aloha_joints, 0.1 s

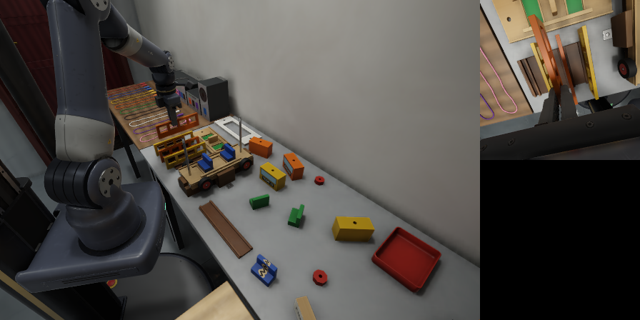R joints -71 32 89 0 59 43, 204 419 152, 0 0 -100, 47 -88 0, 7. Torso joints 457. Base. Camera 337 -426 594, 12 78 -62, 99 -16 -2
[-1.238, 0.563, 1.551, 0.001, 1.025, 0.753, 0.06, 0.457, 0.000, 0.000, 0.000]

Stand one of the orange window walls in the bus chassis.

[-1.135, 0.486, 1.623, -0.004, 1.034, 0.652, 0.00, 0.457, 0.000, 0.000, 0.000]
